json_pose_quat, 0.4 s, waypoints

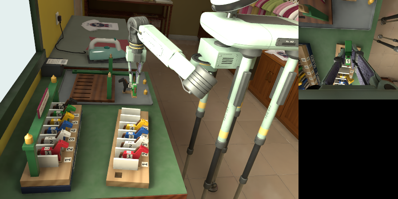R 564 10 1023, 0 0 -100, -100 3 0, 14. Base. Camera 756 1027 1524, -23 -83 -50, -97 20 10
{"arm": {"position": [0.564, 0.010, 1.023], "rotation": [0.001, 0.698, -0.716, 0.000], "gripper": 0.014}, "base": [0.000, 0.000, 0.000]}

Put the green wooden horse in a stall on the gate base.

{"arm": {"position": [0.563, 0.056, 1.034], "rotation": [-0.003, 0.514, -0.858, -0.002], "gripper": 0.007}}
